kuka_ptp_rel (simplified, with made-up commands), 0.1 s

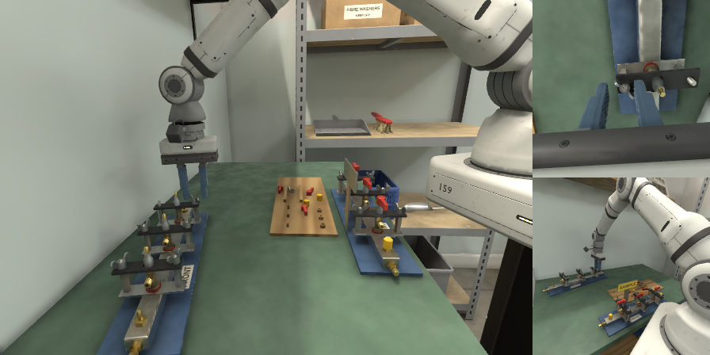R joints 20 51 81 0 48 -102, 656 -219 102, 0 0 -100, 99 -15 0, 27. Torso joints 601. Base. Camera 643 373 320, -23 -92 -31, -97 25 -3

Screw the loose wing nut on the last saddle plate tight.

PTP_REL {A1 0.05, A2 0.03, A3 -0.04, A4 0.04, A5 0.02, A6 -0.08}
